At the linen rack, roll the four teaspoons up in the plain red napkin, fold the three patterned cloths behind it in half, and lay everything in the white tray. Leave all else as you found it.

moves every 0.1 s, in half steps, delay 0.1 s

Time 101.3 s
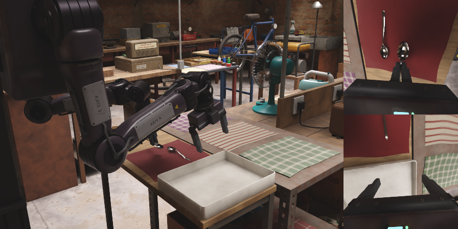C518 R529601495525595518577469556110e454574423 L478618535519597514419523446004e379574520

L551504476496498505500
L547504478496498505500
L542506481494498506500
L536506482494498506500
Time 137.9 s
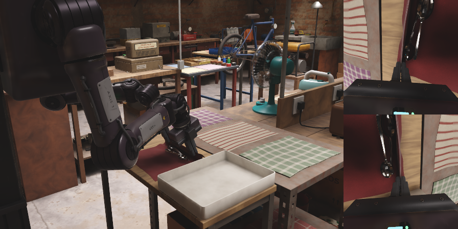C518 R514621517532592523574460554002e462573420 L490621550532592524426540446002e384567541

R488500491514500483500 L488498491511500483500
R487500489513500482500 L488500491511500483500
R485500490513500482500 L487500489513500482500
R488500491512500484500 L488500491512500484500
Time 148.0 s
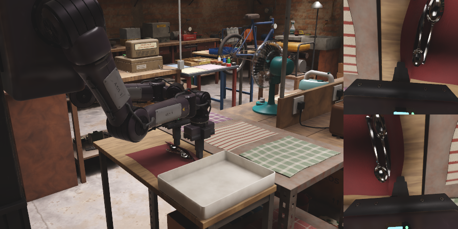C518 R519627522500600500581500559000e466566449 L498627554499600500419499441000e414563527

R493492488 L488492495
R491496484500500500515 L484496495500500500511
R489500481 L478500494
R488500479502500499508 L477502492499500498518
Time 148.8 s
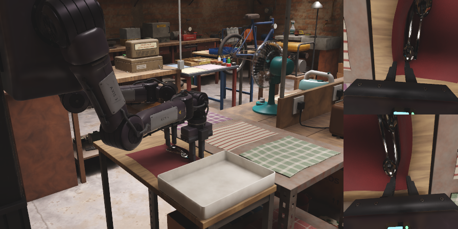C518 R516626516500600501581500559028e462569443 L492626552501600500419501441027e408567524

R497504499 L499504498
R497506499 L499504498
R497506499 L496506497
R498506496 L496506497
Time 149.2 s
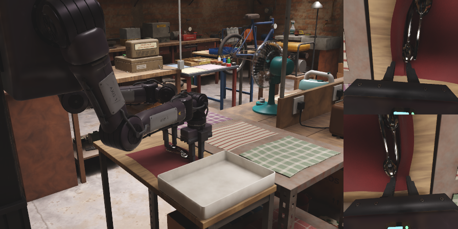C518 R516627516500600500581500559028e462569443 L492628552501600501419501441028e408567524

R498504496 L497504499
hold
hold
hold
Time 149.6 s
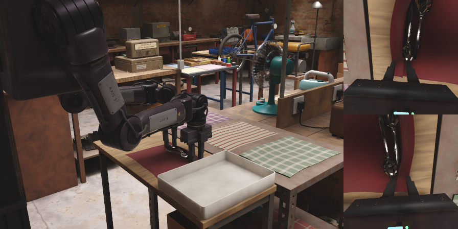C518 R516628516500600501581499559028e462569443 L492628552501600501419501441028e408567525

R499504498500500500505 L496504497498500501505
R496504497
hold
R498504496498500501500
hold
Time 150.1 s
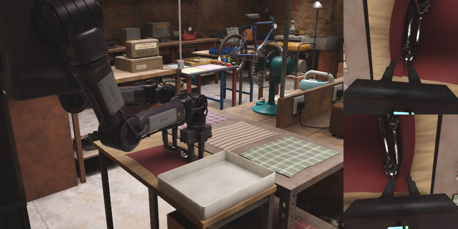C518 R516628516501600501581499559033e462569442 L491628552501600501419501441033e408567524

R499504498
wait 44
R498504496500500500504 L496504497500500500504
R495504496 L495504496
R495504496498500501509 L493504495498500501509
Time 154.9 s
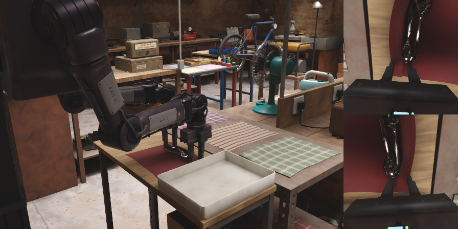C518 R516628516501600501581499559033e462569442 L491628552501600501419501441033e408567524

R493504495 L492504493
R492504493498500501513 L492504493501500502505
R493504492 L492504493
R494504494500500500505 L493504495498500501505
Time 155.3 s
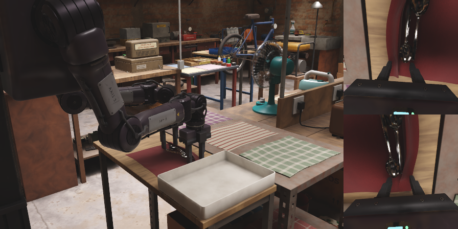C518 R515628515501600500581499559046e462569442 L491628551501600501419501441047e407568524

R494504494 L493504495
R494504494498500501505 L493504495500500500505
R492504493 L493504495
L493504495
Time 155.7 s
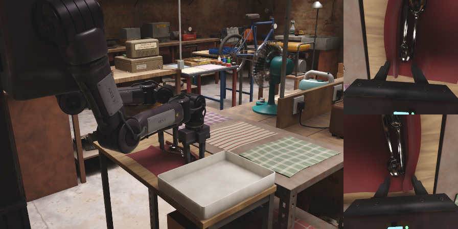C518 R514628515501600500581499559056e461570441 L490628551501600501420501441056e406568523

R494504494 L492504493
R494504494 L493504495
hold
hold
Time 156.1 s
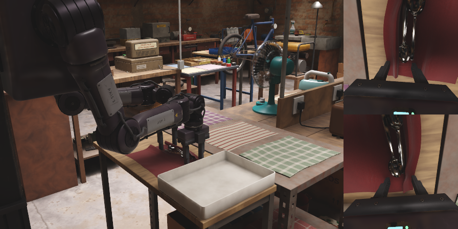C518 R514628514501600500581499559056e460570440 L489628550500600501420501441056e405569523

hold
R498504496500500500504 L496504497500502500505
R498504496500500500509 L497504499500502500509
R501504497 L500504500
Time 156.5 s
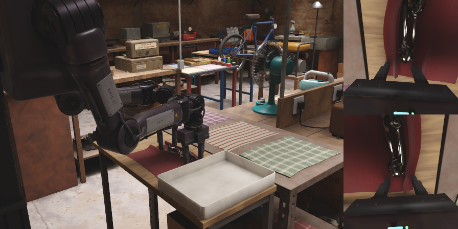C518 R513628514501600501581499559056e460570440 L489628550500600501419501441056e405569523

R502504499500500500514 L501504502500500500514
R503504501 L501504502
R503504501498500501505 L501504502500500500504
R503504501 L504502503
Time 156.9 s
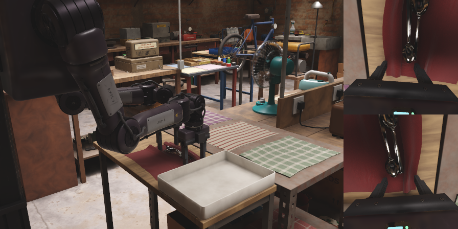C518 R514628515501600501581499559070e461570441 L489628551500600500419500441070e406568523

R503502501500500500505 L504502503499500498505
R505502502 L504502503
R505502502500500500504 L504502503502500499504
R504502503 L504504503
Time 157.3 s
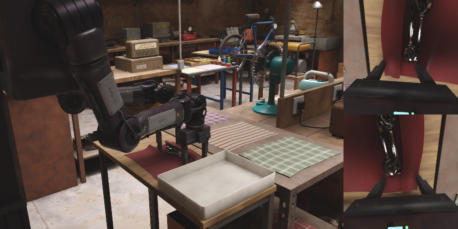C518 R515628515500600500581500559080e462569442 L490628551500600500419500441080e407568523

R503502501 L503504501500500500500
R503502501 L503504501
R503502501 L504502503
hold
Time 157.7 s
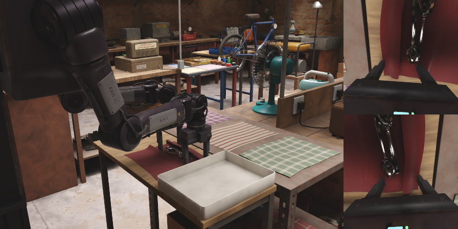C518 R516628516500600500581500558084e462569443 L491628552500600500419500441084e408567524

R500502500
hold
hold
R500502500500498500505 L497502499500500500505
R500502500500498500510 L500502500500500500510
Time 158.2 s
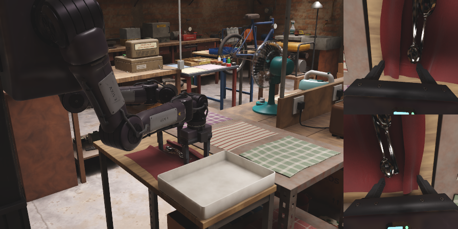C518 R516628516500600500581500559084e462569443 L492628552500600500419500441084e409567525

R503502501500500500500 L501502502
R504502503500500500515 L501502502500500500515
R504502503 L501502502
R504502503500500500520 L504502503500500500505
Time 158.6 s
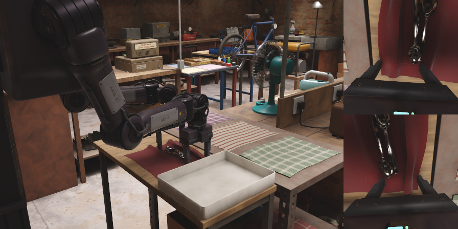C518 R517628517500600500581500559084e463569443 L492628553500600500419500441098e409567525

R504502503 L504502503
R504502503500500500524 L504502503500500500504
R503502501
R503502501 L501502502
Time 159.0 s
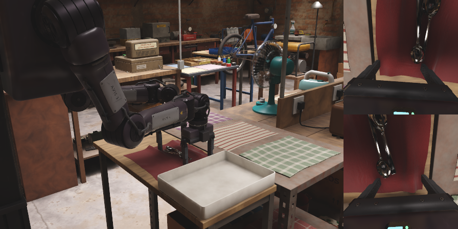C518 R518628517500600500581500559108e464568444 L493628554500600500419500441107e410566526

R503502501 L504502503
R503502501
hold
R502502499
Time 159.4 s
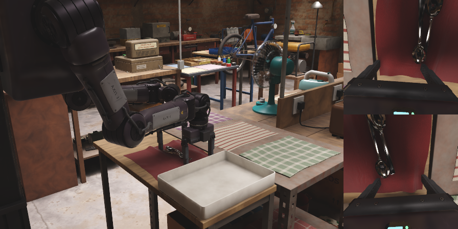C518 R518628518500600500581500559108e464568445 L494628554500600500419500441108e411566526

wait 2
L499494498501500497500
L497484499
L498480501501500497500
L499480498503500496500
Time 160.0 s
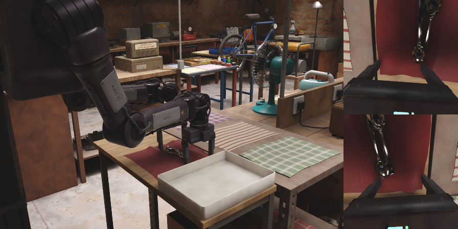C518 R518628518500600500581500559108e464568445 L494627554501600500419501441108e410566526

L499482498
L499484498502500499489
L501484493501500497500
L498486485500500496477
